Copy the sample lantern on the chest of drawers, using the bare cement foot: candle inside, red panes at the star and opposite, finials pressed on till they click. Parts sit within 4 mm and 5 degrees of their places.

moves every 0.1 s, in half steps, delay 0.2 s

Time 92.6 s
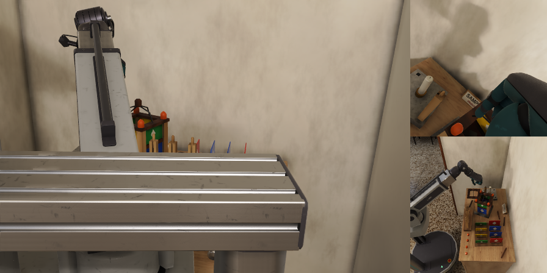C519 R426561532500600499512501599017t515522622i515573623m506536587r491532578l482532570e436523482

B502563499
B502560499
B502556500
B502552500
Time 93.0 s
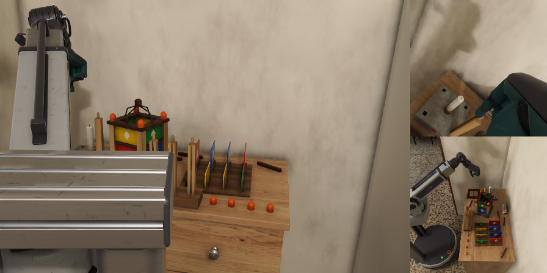C519 R401561531500600499512500599017t515522622i515573623m506536587r491532578l482532570e408523482

B502547500
B502542500
B501536500
B501529500
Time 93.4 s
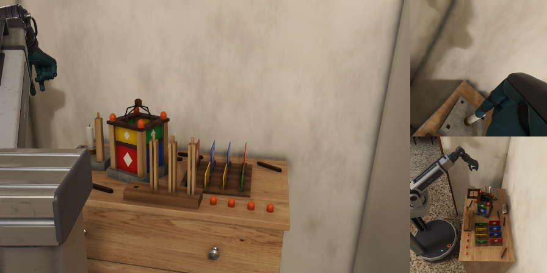C519 R377561531500600499512500599017t515522622i515573623m506536587r491532578l482532570e386523482

B501522500
B501515500
B500508499
hold
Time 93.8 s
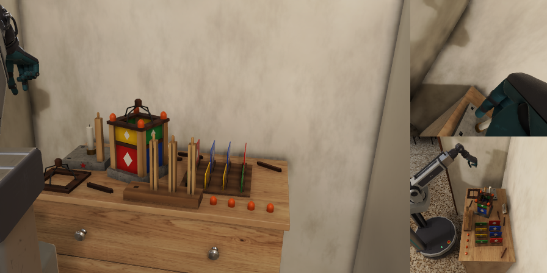C519 R365561532500600499512500599017t515522622i515573623m506536587r491532578l482532570e373523482

hold
hold
hold
R521502503
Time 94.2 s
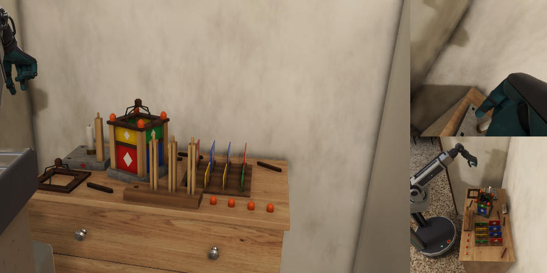C519 R365561531500600499512500599017t515522622i515573623m506536587r491532578l482532570e371523482

R545502500
R569504500
R589506499500502500500
R601508497
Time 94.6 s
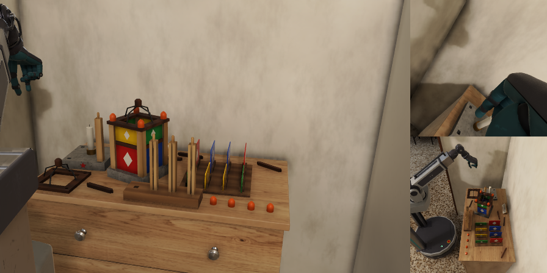C519 R370562531500600499512500599017t515522622i515573623m506536587r491532578l482532570e374523482

R605506496
R607506496500502498500
R606506494
R604508492
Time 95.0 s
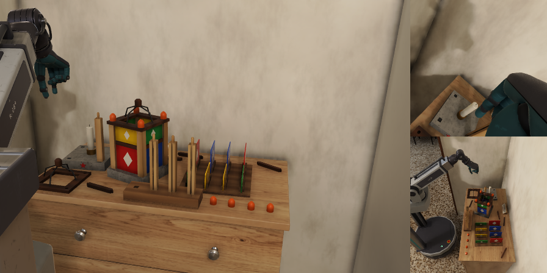C519 R391563530500600500513500599017t515522622i515573623m506536587r491532578l482532570e391525481

R604508490500502500500
R605508488
R605508486500502498500
R605508484
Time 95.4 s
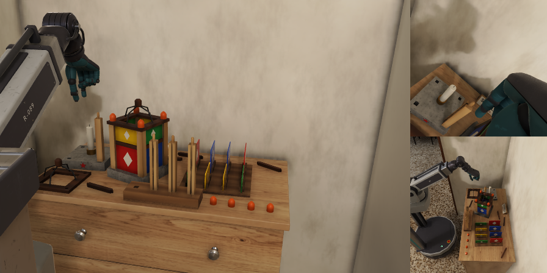C519 R413564528499600500514500599017t515522622i515573623m506536587r491532578l482532570e408526479

R604508482500502498500
R602508478
R601508474500502498500
R600506470
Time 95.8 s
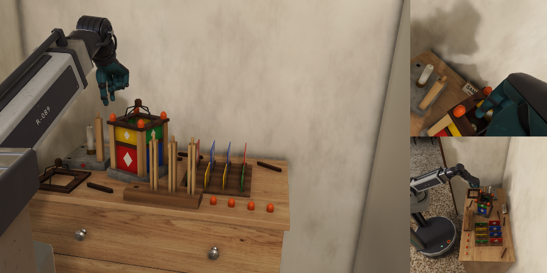C519 R436566524500600500515500599017t515522622i515573623m506536587r491532578l482532570e426527476

R598506467500502498500
R595508461
R594508457498502498500
R591508454
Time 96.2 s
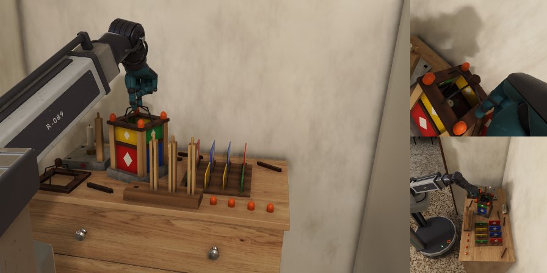C519 R457567517500600500516500599017t515522622i515573623m506536587r491532578l482532570e443528471

R591510452500504500500
R591514450
R589518450
R582526455
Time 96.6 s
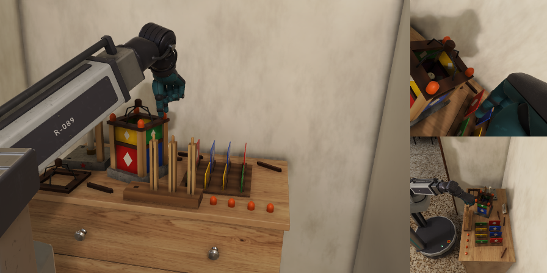C519 R476569507500600500517500599017t515522622i515573623m506536587r491532578l482532570e459530463

R572534461498502498500
R549536475
R523536490
R506522499
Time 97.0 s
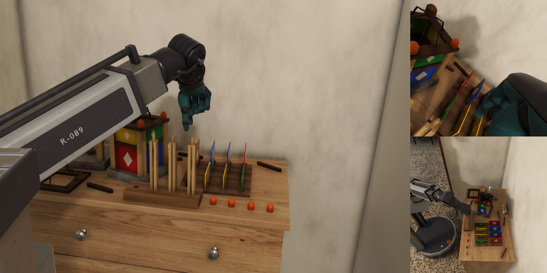C519 R493575497500600500518500598017t515522622i515573623m506536587r491532578l482532570e473534455

R500508502
hold
hold
R498500502
hold
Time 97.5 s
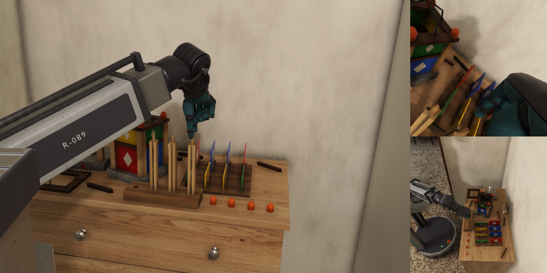C519 R495579496500600500518500598017t515522622i515573623m506536587r491532579l482532570e475538454

R496500503
hold
R496500503
hold
hold
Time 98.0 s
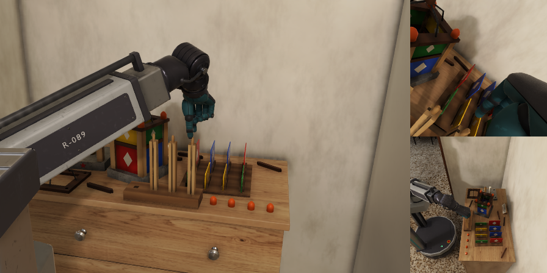C519 R494579496500600500518500598017t515522622i515573623m506536587r491532579l482532570e475538454

R501516504t500502500i500499500
R501532504t500505500i500496500
R500542502i500496500
R500544502t500505500i500495500
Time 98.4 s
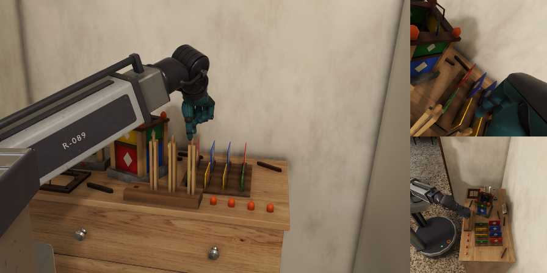C519 R494581496500600500518500598016t515523622i515573623m506536587r491532579l482532570e474539454

R500540502t500504500i501495500
R498532502t500504500i501495500
R498520502t500504500i501495499
Rt499504500i500495499
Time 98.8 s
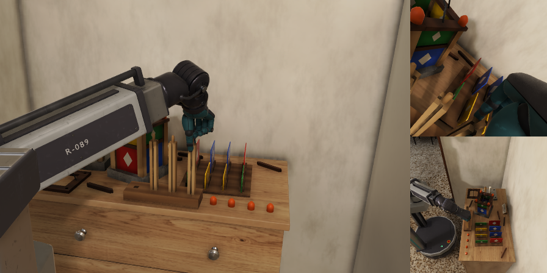C519 R494590496500600500518500598007t515529622i516566623m506536587r491532579l482532570e474546453

Rt499499500i499502500
Rt500504498i500498500m500500499r500499498
Rt501509497i501492499m500498496r501499496l501500497
Rt501508497i501492498l502499496
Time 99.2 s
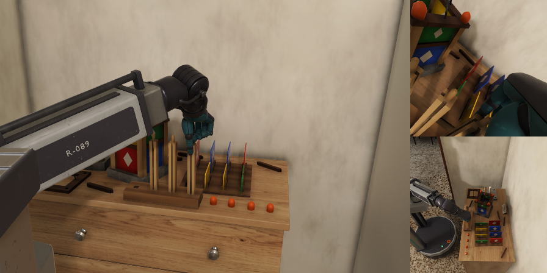C519 R494592496500600500518500598005t515531622i515564622m506536587r491532578l482532570e474548453

Rt500509497i501491498m500498496r500499496
Rt500510497m500498496r500499496l501499496
Rt501510497i501491498m500498496r500499496l501499496
Rm500499496r500499496l501499496
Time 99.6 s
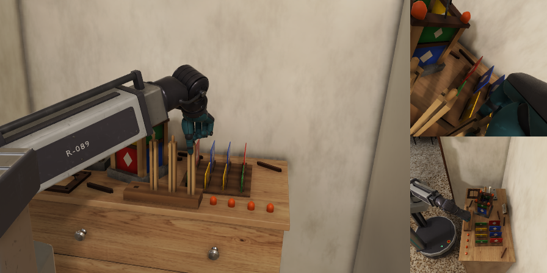C519 R494592496500600500518500598001t515532621i516563622m506534582r492530575l483531566e474548453

Rt502511497m500499496r500499496l501500496
Rm500499496r500499496
R500496502i502489498m500499496r500499496l500500498
R500482502m500499496r500499496l500500498
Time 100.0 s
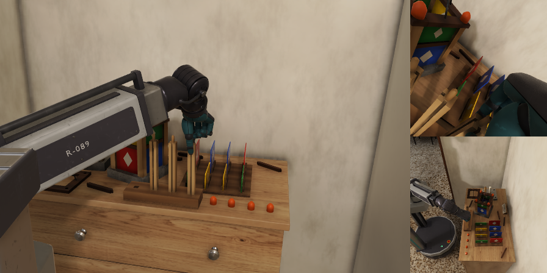C519 R494592496500600500518500598000t515533621i516563622m507532577r492529570l484530560e474548453

R498464502r500500496
R499448506t501512496m500500497r500500496l500501499
R499440516
R496438545t502513496m500501498r500500497
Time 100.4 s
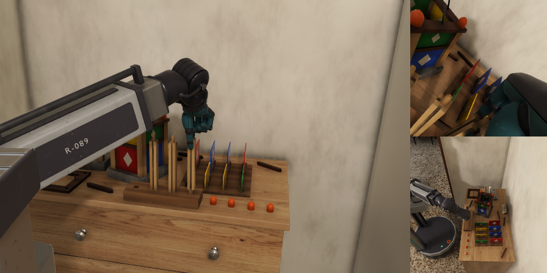C519 R494586496500600500518500598000t515532622i516562622m507531573r492528566l483530557e474545453

R491442577500500502500i501489497m500501498
R489456599
R488470606500500502500t502513495
R487482610
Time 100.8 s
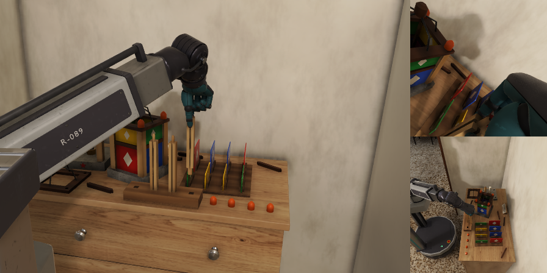C519 R493574507500600499518501598000t515533622i516562622m507532570r492528564l483531557e475534461

R485490612500498502500
R483498613502498502500
R481504611
R470508609502500502500
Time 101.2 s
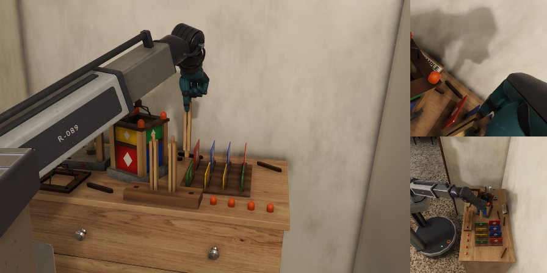C519 R490570530498600498517502598000t515533622i516563622m507533570r492528564l483531557e475529482

R459510604
R443510595
R430512585502498500500
R420514577
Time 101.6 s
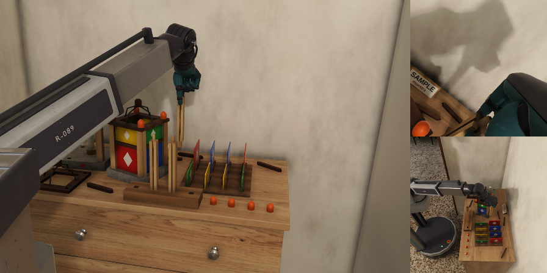C519 R484571550497600499517502599000t515533622i516563622m507533570r492528564l483531557e471529503

R412514568
R404512557
R398510546502498500500
R395510538
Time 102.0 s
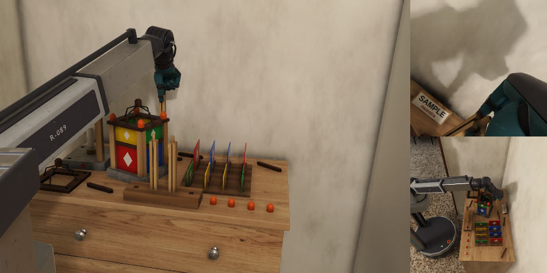C519 R465574568498600499516501599000t515533622i516563622m507533570r492528564l483531557e458531518

R396510532
R393510529
R393510525
R396514518500498500500
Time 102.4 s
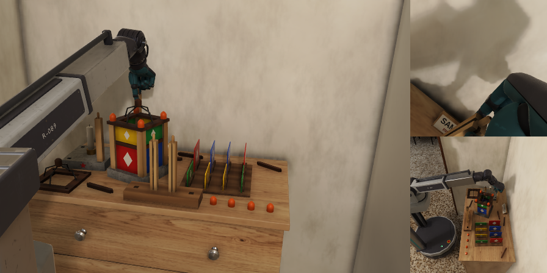C519 R443576576498600500516501599000t515533622i516563622m507533570r492528564l483531557e439533525

R405518512
R437528509
R470534505500500500500
R492524501
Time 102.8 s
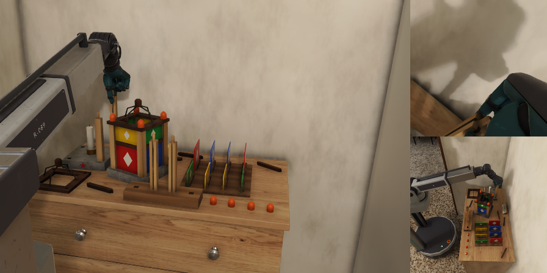C519 R422580580499600500515501599000t515533622i516563622m507533570r492528564l483531557e420536528

R500508500
hold
hold
hold
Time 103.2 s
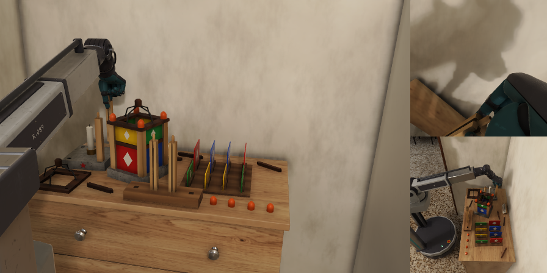C519 R420584580499600500515501599000t516533622i516563622m507533570r492528564l483531557e416540528

hold
R504500499
hold
hold
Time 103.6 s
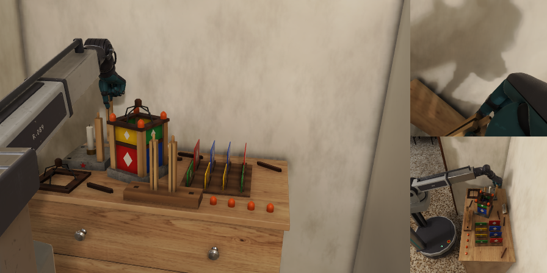C519 R420584580499600500515501599000t516533622i516563622m507533570r492528564l483531557e416540528

hold
hold
R502500502500498500500
R502502500500496500500
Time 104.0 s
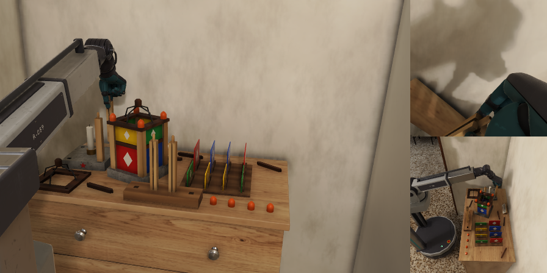C519 R420584580499600500515501599000t516533622i516563622m507533570r492528564l483531557e417540528

R502506500
R500510500
R500510502
R500510502
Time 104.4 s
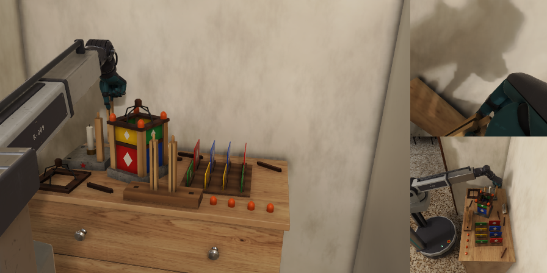C519 R420585580499600500513500599000t516533622i516563622m507533570r492528564l483531557e417540528

R500510500
R500512500
R500510500
R500510502
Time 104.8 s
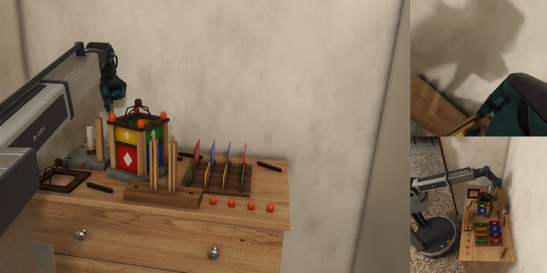C519 R420587580499600500513501599000t516533622i516563622m507533570r492528564l483531557e417542528

R500510502
R502510502
R502510500t501512496i502487497
R502510500
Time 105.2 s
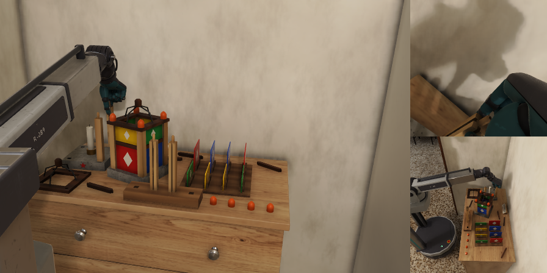C519 R420589580499600500513501599000t515533622i516563622m507533570r492528564l483531557e417544528

R500510500
R500508502
hold
hold
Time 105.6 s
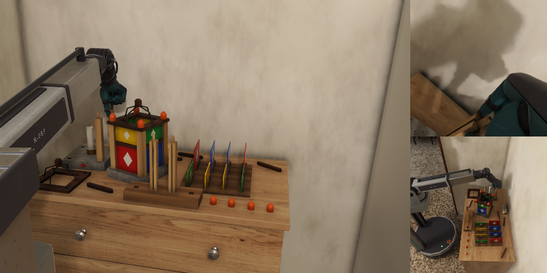C519 R420591580499600500513500599000t515533622i516563622m507533570r492528564l483531557e417546527

hold
R500502500t501506498i501493499r500500499
R500504500t501500500i500501500r500500501l500500501
Rt500499500r499500500l500500499
Rr500500499l500500499
Rt500499500i500501500r500500499l501500500
Rl500500501
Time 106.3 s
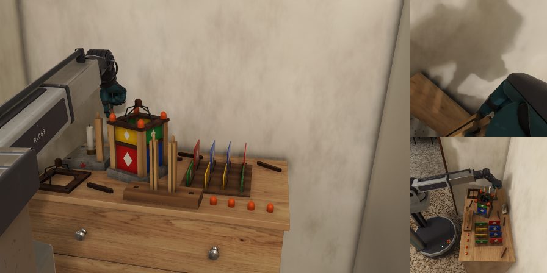C519 R420592580499600500513500599002t516532622i516564623m507533570r492528565l483531557e417547527

Rt500495500i499505501m500500501r500500501
Rt500494500i500506500m500500503r500501505l500500506
Rm500502510r500501505l500500509
R502498502t499500500i500499500m500501507l500500506
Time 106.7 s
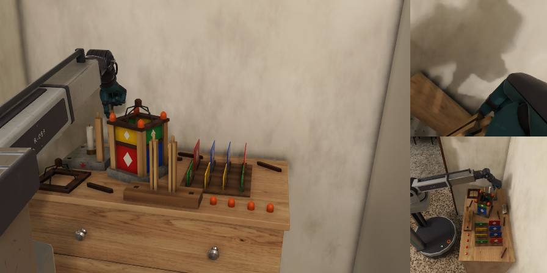C519 R420592580499600500513501599006t515528622i515567623m507533570r492528565l482531557e417547527

R502484502t500498500i500501500m500503510r499502507l500501508
R500466500t500497500i500503500m500502507r499502507
R500452500t500496500m499502507l500501506
R502446500r500501503l500501502
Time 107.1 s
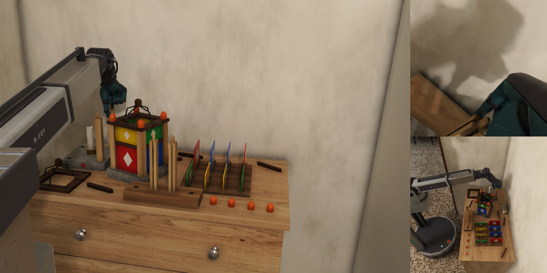C519 R420590580499600500513500599012t515525622i515570623m507535581r492530574l482531566e417546528

R503442493500504500500m500501502r500500501l500501502
R503442481500510500500i499501500
R507454458500520500500
R513468437500532498500
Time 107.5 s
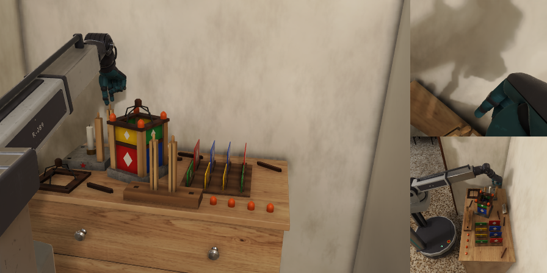C519 R420578578499600500516500599017t515522622i516573623m506536586r492531578l482532570e417536527

R515480424498536498500
R515488422498538500500
R515496422498538500500
R517498422498540498500
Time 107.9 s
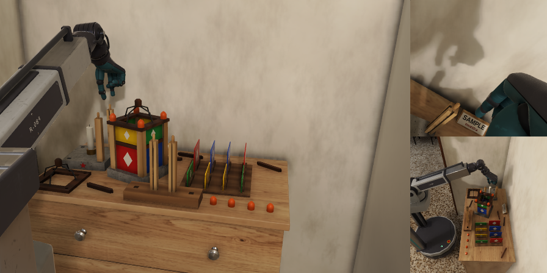C519 R423572565499600500537500593018t515522622i515573623m506537587r491531578l482532570e414530516

R519500424498540498500
R522500425498538498500
R524500429498538500500
R529500432498538500500
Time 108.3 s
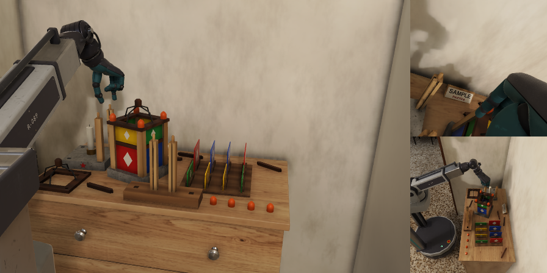C519 R426571548499600500562500578018t515522622i515573623m506537587r491531578l482532570e410530502

R535500435498538498500
R540502436498540498500
R544502440498540498500
R547500443498538498500
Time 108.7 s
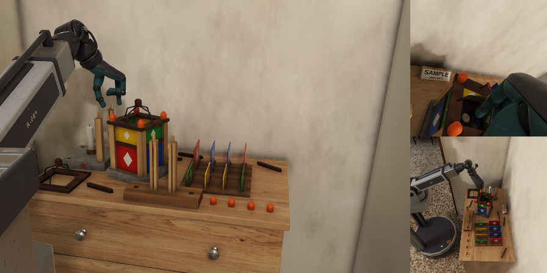C519 R432571535499600500579500561018t515522622i515573623m506537587r491531578l482532570e410531492

R553500444498540500500
R558500447498540500500
R562500451498540498500
R565502452498538498500
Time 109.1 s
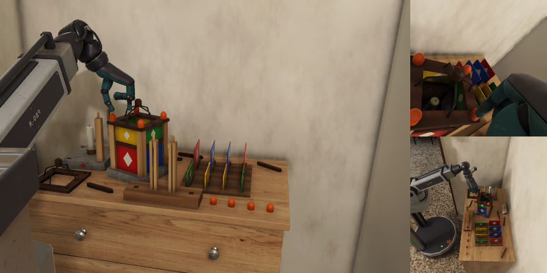C519 R443571521499600501595501532018t515522622i515573623m506537587r491531578l482532570e414531486

R565504452498538498500
R565508452498540498500
R565518454498538498500
R560526457498536500500
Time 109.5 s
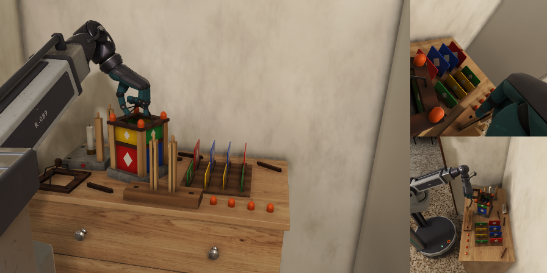C519 R456571510500600500600500505018t515522622i515573623m506537587r491531578l482532570e422531483

R543534468498526500500
R524538486498514498500
R510528496
hold
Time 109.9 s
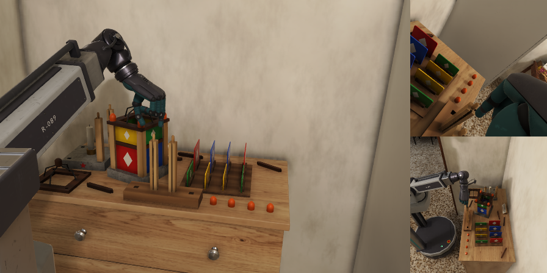C519 R467577502499600500598501483018t515522622i515573623m506537587r491531578l482532570e431535481

hold
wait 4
R499502504
hold
hold
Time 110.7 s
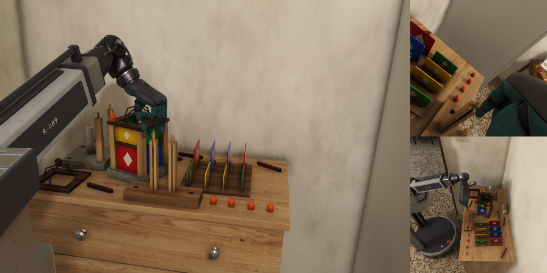C519 R467579501500600499598500482018t515522622i515573623m506537587r491531578l482532570e431538481

hold
R500514502
R502530502500498500500
R502542502
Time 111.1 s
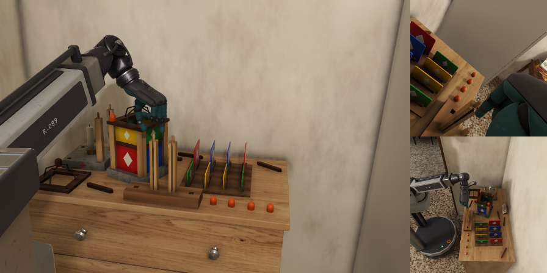C519 R467580502500600499598500482018t515522622i515573623m506537587r491531578l482532570e431538482

R500544502
R500540502
R500534500
R500520502
